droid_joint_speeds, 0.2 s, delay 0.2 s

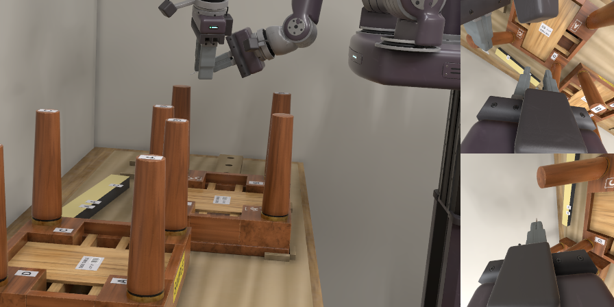R joints -54 40 25 99 72 -58 69, 476 78 1191, 89 -14 -44, -44 0 -90, 0. L joints 13 43 -14 115 -153 -39 -17, 468 212 1205, 6 -28 -96, -29 91 -28, 29. Torso joints 959. Base. Camera 339 1757 1391, 4 -97 -22, -100 -6 6

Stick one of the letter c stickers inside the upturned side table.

[0.00, 0.00, 0.00, 0.00, 0.00, 0.00, 0.00, 1.00, 0.00, 0.00, 0.00, 0.00, 0.00, 0.00, 0.00, 0.69, 0.000, -0.001, -0.053, 0.00]
